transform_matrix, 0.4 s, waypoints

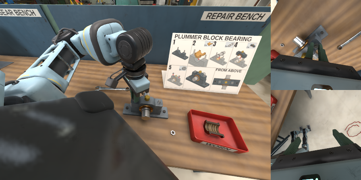R 310 -381 255, 0 0 -100, 0 -100 0, 110. L 347 231 107, 0 0 -100, 26 97 0, 16. Base. Head 46 47. Camera 185 58 404, 47 50 -73, 72 -69 0
right matrix: 1.000 0.000 0.000 0.310 0.000 -1.000 -0.001 -0.381 0.000 0.001 -1.000 0.255; gripper: 0.110
left matrix: -0.967 0.256 0.001 0.347 0.256 0.967 0.003 0.231 0.000 0.004 -1.000 0.107; gripper: 0.016
base: 0.000 0.000 0.000
head: 0.808 0.815

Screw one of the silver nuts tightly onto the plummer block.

right matrix: 1.000 0.000 0.001 0.310 0.000 -1.000 -0.001 -0.381 0.001 0.001 -1.000 0.255
left matrix: -0.455 0.891 -0.007 0.346 0.891 0.455 -0.003 0.230 0.001 -0.007 -1.000 0.107; gripper: 0.026
